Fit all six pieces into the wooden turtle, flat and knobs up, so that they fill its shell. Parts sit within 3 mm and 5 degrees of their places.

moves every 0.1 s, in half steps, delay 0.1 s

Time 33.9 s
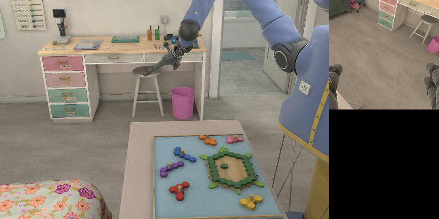C526 R489644672455566560578497562152t500408677i515590678m485590678e569509682

R502496499
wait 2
Re492504506
R502498499
Re486500504
Re484500504
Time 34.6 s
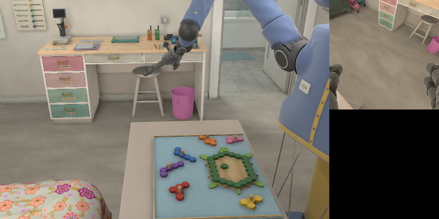C526 R489644672455566560578497562152t500408677i515590678m485590678e567508682

Re482496503
Re480498503
Re480496503
Re478496504
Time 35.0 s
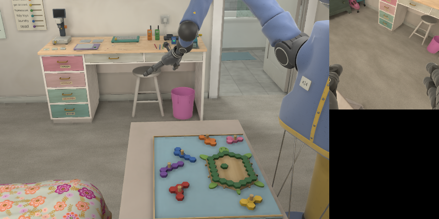C526 R489644672455566560578497562152t500408677i515590678m485590678e564506681

Re476494503
Re474494503
Re472492502
Re470492502
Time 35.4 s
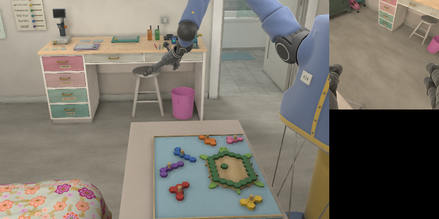C526 R489644672455566561578497562152t500408677i515590678m485590678e559503680

Re469492499
Re469492499
Re467492499
Re466492500
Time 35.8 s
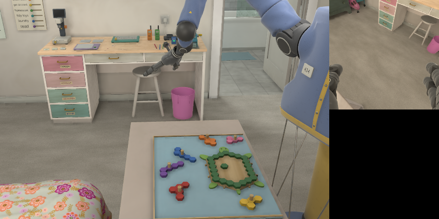C526 R489644672455565561578496562152t500408677i515590678m485590678e552499678

Re465492500
Re465492498
Re466492496
Re467494499
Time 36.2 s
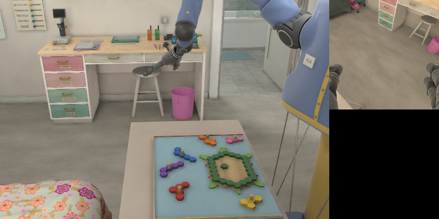C526 R489644672455566561578496562152t500408677i515590678m485590678e545496675

Re467494499
Re468494497
Re470494497
Re470496497
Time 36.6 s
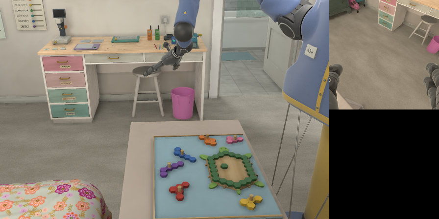C526 R489644672455565561578496562152t500408677i515590678m485590678e538493673

Re470496497
Re470496495
Re472496496
Re473496498
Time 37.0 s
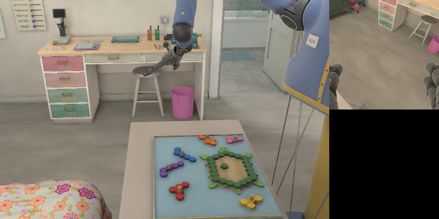C526 R489644672455566561578496562152t500408677i515590678m485590678e531491670

Re473496498
Re474498496
Re476498497
Re478498498
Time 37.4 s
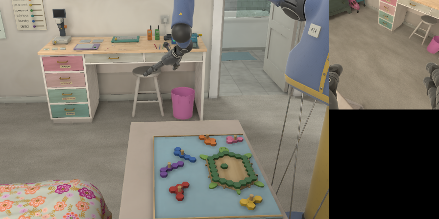C526 R489644672455565561578496562152t500408677i515590678m485590678e525489667

R504496499e480498498
Re480498496
Re480498496
Re480498496
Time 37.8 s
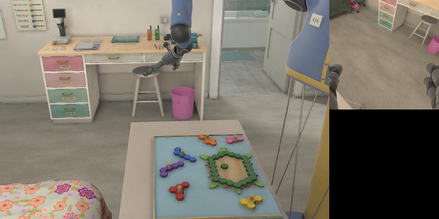C526 R489644672455565561578497562152t500408677i515590678m485590678e520488664

Re482498497
Re485500500
Re489500501
Re491500502
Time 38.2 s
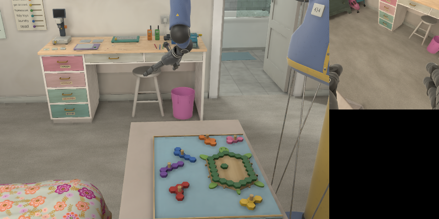C526 R489644672455565561578496562152t500408677i515590678m485590678e516487662

Re493500502
R504494499e493500502
Re495500503
Re495500503
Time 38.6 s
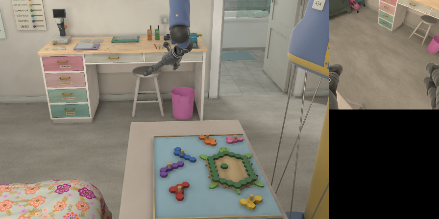C526 R489644672455566561578497562152t500408677i515590678m485590678e514486660

hold
Re496502505
hold
R502494499
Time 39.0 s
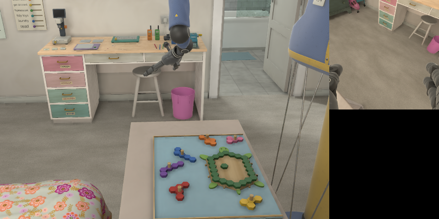C526 R489644672455566560578497562152t500408677i515590678m485590678e512486659

hold
hold
hold
hold
hold
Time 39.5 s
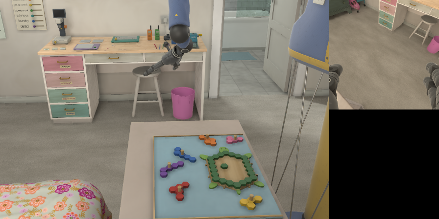C526 R489644672455566560578497562152t500408677i515590678m485590678e513486660

R502494499
R502494501499502502500
R502492501
R501490502499504504500
R501488504499504504500
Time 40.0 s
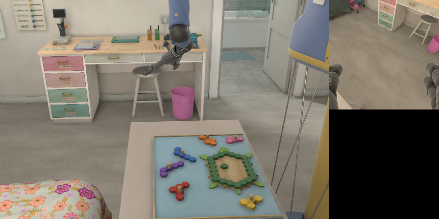C526 R489643673455565561579498561152t500408677i515590678m485590678e513485660

R502488507497504503500e508494515
R502488509497506503500
R500486508496508505500
R500486508496508505500
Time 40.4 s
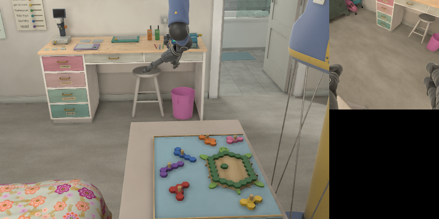C526 R488641675456566561582502557152t500408677i515590678m485590678e514483662

R499484510494508505500e514488523
R500482513494510507500
R500480513494510507500
R500480513494512507500
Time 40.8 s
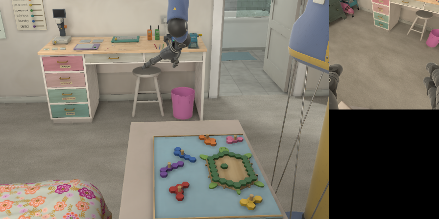C526 R488638678457566561585507552152t500408677i515590678m485590678e517479666

R500480515493512508500e516488524
R500480515493514508500e516488524
R502478515493514508500e519486527
R501478517493514510500e522486532
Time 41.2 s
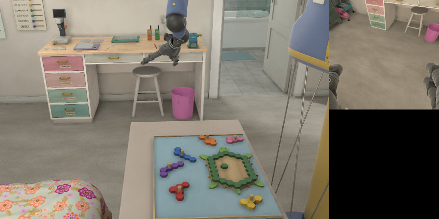C526 R487634681459567562590516542152t500408677i515590678m485590678e521476671

R501478517491514510500e524486532
R502478515491516510500e525486537
R504478516491518510500e525490537
R503478518488518511500e527488535
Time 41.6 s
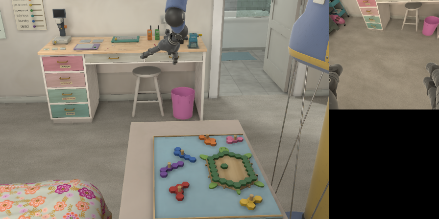C526 R487631685462569562592525529152t500408677i515590678m485590678e526472677

R503480518488518511500e529486536
R504480516488518511500e530488538
R504480514488518511500e530492538
R504480514486520512500e534492541
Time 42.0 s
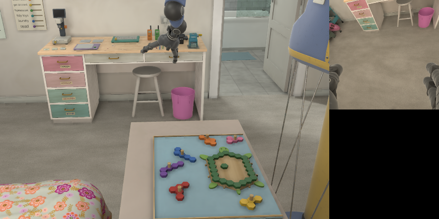C526 R487628688464571561593534516152t500408677i515590678m485590678e532468684

R506482514486520512500e534494541
R507482512486520512500e535492542
R507484511486522512500e534498541
R507484511484522512500e536498540
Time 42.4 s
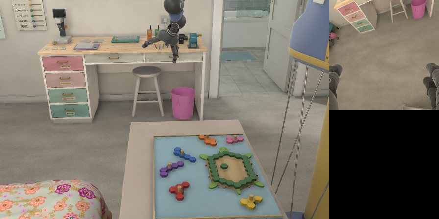C526 R488625691466574558590543498152t500408677i515590678m485590678e540466691

R508486509484522512500e537500542
R508488507484522512500e539504545
R509490505482522511500e539506545
R508490502482522511500
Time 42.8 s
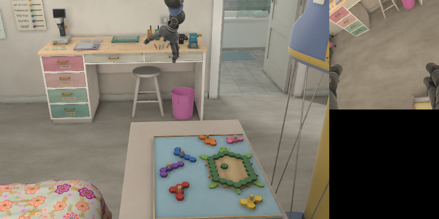C526 R490623693469579553584549476152t500408677i515590678m485590678e548464699

R506490500481524513500
R507492498480524513500
R506494493480524511500
R507496492480522511500
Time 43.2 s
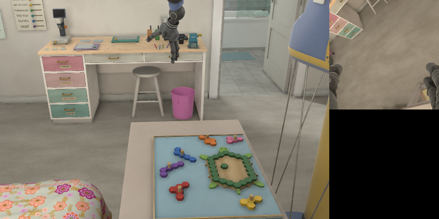C526 R490622693470583548575551457152t500408677i515590678m485590678e556466708

R505496489480522513500
R506496487478524512500
R505498485476524510500
R503500482476524510500
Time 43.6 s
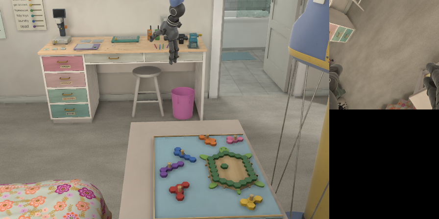C526 R491622690471587539561548438152t500408677i515590678m485590678e565469716

R504502480476524510500
R506504479477524508500e535536538
R504506478477524506500e533542537
R506510479477524506500e533546537
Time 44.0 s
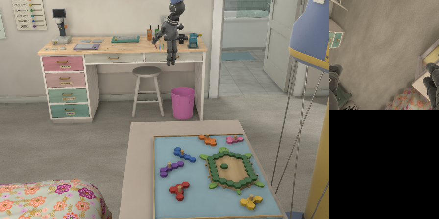C526 R491624686472591529546539421152t500408677i515590678m485590678e572474723

R506512479477524506500e533550537
R508516479478524504500e530554534
R509522478479524502500e528558533
R511526476479524500500e522562530
